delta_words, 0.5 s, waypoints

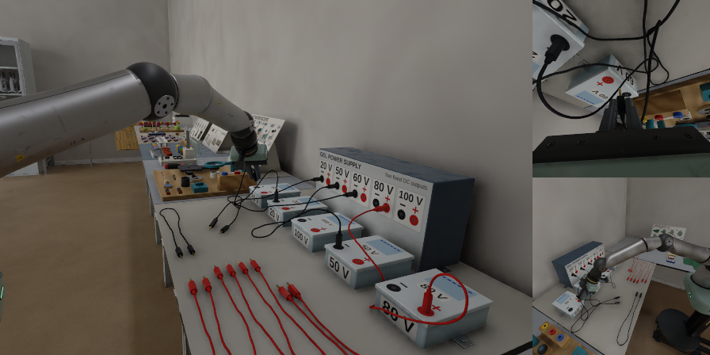R -30 261 1036, 18 80 57, -98 10 16, 13. Base. Camera 375, 1 25 97, 100 -3 0

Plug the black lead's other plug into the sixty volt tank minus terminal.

R down 12 away 52 tipaway 11 cw 8 tipleft 5 close 13 B500500500
